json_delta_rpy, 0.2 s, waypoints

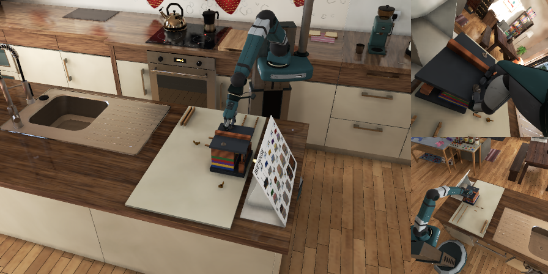R 616 -342 166, -2 0 -100, 85 -53 -1, 15, tips 18 26 107, 18 67 107, 7 43 69. Base. Camera 2126 -507 1227, -81 2 -59, 4 100 -2

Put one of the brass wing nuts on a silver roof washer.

{"arm": {"position": {"x": 0.1, "y": 0.0, "z": 2.9}, "rotation": {"roll": 0.1, "pitch": -0.1, "yaw": 0.1}, "grip": 0.16, "thumb": {"thumb_x": 0.0, "thumb_y": -0.1, "thumb_z": 0.3}, "index": {"index_x": -0.7, "index_y": 0.9, "index_z": 0.0}, "middle": {"middle_x": 0.0, "middle_y": 0.0, "middle_z": 4.0}}}
